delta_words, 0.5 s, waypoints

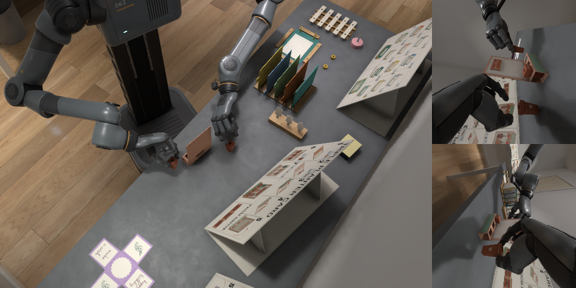R -142 1113 537, 55 69 -47, 75 -16 64, 9, tips 16 29 123, 25 65 124, 6 44 68, -13 41 61. L 45 1113 624, 40 66 -63, 58 35 74, 15, tips 16 -24 123, 25 -69 125, 6 -44 75, -13 -40 67. Camera 1195, 0 88 47, 100 0 0

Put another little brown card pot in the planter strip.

R right 43 up 9 away 43 cw 6 close 9t502505499i500496499m500500500r500500500 L right 0 tipright 1 close 1t500500500i500501500m500500500r500500500
